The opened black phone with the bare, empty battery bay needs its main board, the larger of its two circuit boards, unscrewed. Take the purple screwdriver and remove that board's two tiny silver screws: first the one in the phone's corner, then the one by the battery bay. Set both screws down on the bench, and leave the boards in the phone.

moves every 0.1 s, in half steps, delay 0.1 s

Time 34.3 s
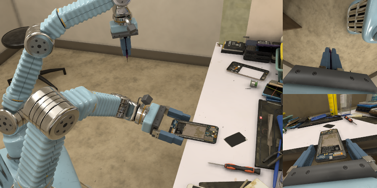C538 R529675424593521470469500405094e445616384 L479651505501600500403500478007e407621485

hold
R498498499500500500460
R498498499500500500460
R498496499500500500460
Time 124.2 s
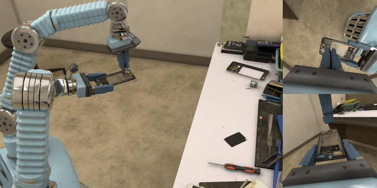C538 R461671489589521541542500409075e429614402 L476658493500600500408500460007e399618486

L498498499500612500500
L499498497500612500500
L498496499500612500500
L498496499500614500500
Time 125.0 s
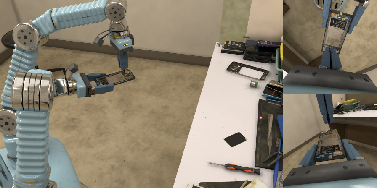C538 R461671489589521541542500409075e429614402 L476658493500600500463500593007e398619492

L500498500500614500500
L500498500500614500500
L500496500500612500500
L500496500500612500500
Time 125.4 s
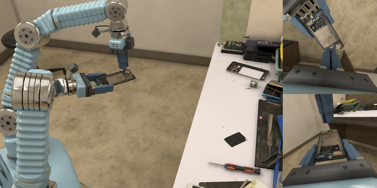C538 R461671489589521541542500409075e429614402 L476658494500600500541500591007e399620494

L499496497502614501500
L499498497500614500500
L501498498500614500500
L501498498500614500500
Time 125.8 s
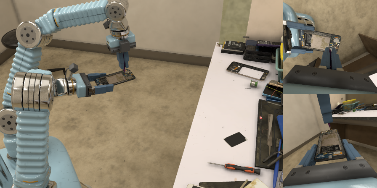C538 R461671489589521541542500409075e429614402 L476658494500600500594500533007e400621497

L499498497501614498500
L499496497501612498500
L499496497500612500500
L501496498500614500500
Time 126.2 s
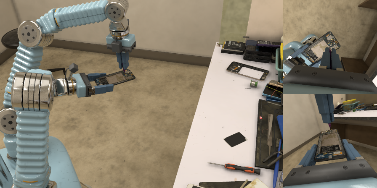C538 R461671489589521541542500409075e429614402 L477658494500600500589500455007e400622499

L499498497500612500500
L499496497500606500500
L499498497500570500500
hold
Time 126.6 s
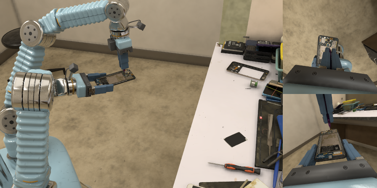C538 R461671489589521541542500409075e429614402 L477658493500600500534500406007e401623502

hold
L499496497500500500500
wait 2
L499494497
L499488497
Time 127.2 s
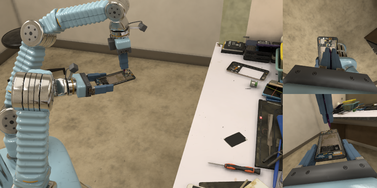C538 R461671489589521541542500409075e429614402 L477658494500600500529500404007e401624502

R501498498 L498482499
R502498494 L498476499
R511496487500504500500 L500470500
R518496477500508500500 L499468497
